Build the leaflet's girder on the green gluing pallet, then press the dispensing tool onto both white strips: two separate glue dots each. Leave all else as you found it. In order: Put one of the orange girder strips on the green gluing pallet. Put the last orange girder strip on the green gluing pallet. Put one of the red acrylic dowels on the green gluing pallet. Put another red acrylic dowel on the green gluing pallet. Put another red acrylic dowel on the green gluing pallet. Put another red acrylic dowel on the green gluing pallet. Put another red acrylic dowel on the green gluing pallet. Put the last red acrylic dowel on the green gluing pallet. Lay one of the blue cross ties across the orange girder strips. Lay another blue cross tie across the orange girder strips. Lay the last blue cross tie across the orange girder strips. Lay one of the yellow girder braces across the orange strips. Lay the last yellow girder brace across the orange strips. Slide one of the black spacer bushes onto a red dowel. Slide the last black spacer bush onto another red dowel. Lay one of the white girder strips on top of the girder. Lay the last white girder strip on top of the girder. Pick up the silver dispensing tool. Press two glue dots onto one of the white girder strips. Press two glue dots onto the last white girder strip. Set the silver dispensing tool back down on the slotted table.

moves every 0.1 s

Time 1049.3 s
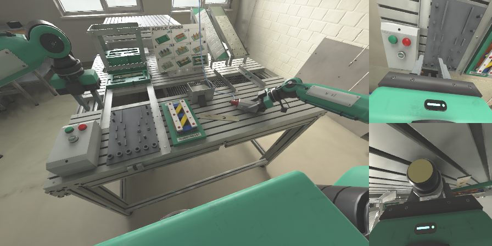C547 R582617388433571523467499406050e651556291 L416578338499600501595501533037e357542268

R499498499
hold
hold
hold
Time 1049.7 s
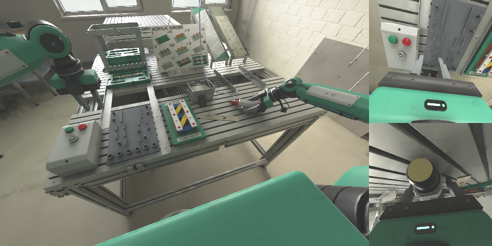C547 R582617388433571523467499406080e651556291 L416578338499600501595501533037e357542268

R503496497
R507492496
R513482494
R518471492
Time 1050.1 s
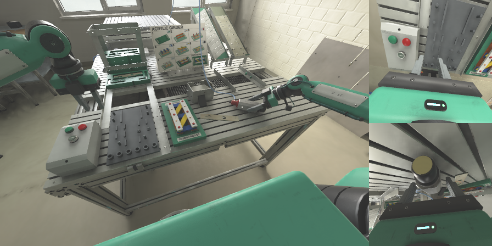C547 R586612387433571523467499406080e652557288 L416578338499600501595501533037e357542268

R519464491
R515460493
R509465495
R504473498
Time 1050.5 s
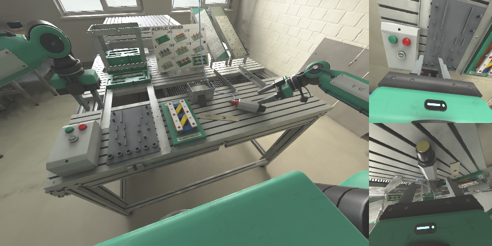C547 R592597385433571523467500406080e654559283 L416578338499600501595501533037e357542268

R501484499
hold
hold
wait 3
R498498498
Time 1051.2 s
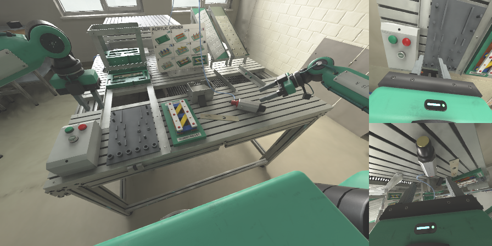C547 R593594385433571523467499406080e654559283 L416578338499600501595501533037e357542268

hold
hold
hold
R499499499
